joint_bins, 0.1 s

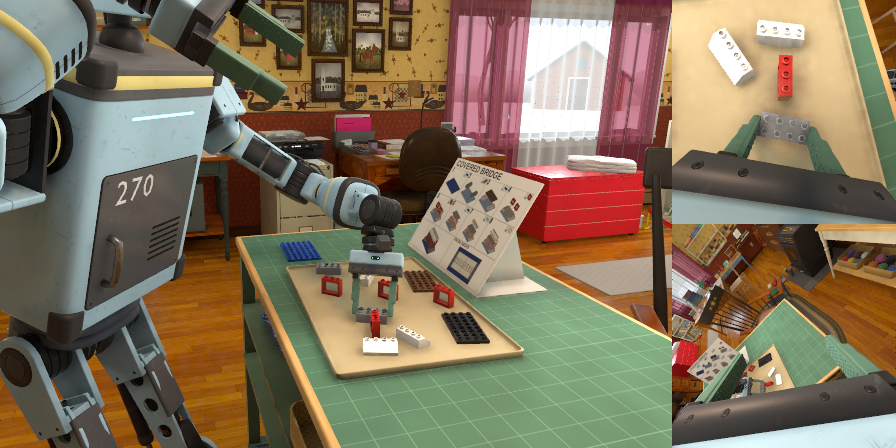R joints 92 59 -27 125 81 -87 -122, 457 -255 511, 74 39 -54, 20 -90 -39, 110. L joints 47 51 -47 102 75 -72 132, 437 240 27, 5 -42 -91, -99 -12 0, 63. Torso joints 480. Base. Camera 692 -797 501, -30 92 -26, 95 31 0

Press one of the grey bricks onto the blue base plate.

128 128 128 128 128 128 128 255 128 128 128 128 128 128 128 122 128 128 128 128
